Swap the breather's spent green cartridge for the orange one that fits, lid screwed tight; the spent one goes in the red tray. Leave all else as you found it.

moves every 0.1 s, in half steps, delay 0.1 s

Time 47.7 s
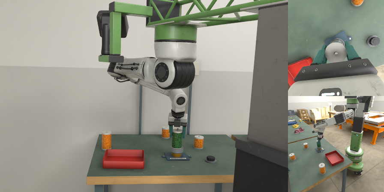C508 R547605589506595532598500481056e472513549

Re484558482
Re484558480
R502490500e484552480
R500462500e488524486
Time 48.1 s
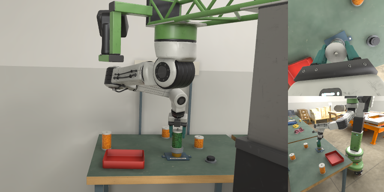C508 R547605589506595532598500481056e469525545

R500434500
R500410500
R500400498
R500396498
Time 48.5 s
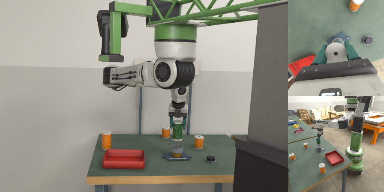C508 R547590589506595532598500481056e467524543

R494404496500496500500
R470422490500488500500
R440450480498480500500
R410488469498474500500e438488440
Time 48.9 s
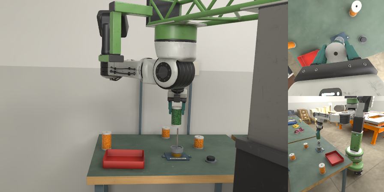C508 R543572587504595532599500487056e464513542

R390522463498472500500e429502423
R384542461498472500500e427514411
R384548461498472500500
R386548461500472500500
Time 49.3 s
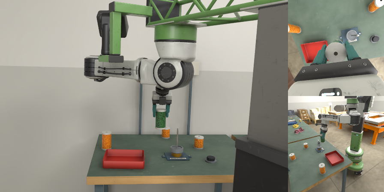C508 R520577579498595531600500508056e450513526

R386548459500472502500
R386550459500472502500
R386550461500472500500e465538392
R388550461502472500500
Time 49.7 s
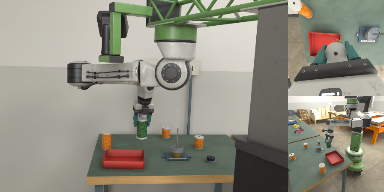C508 R496588571491595530596500528056e438519504

R400554465502474502500
R432558475502478502500
R464552488500484500500
R486528496500490500500
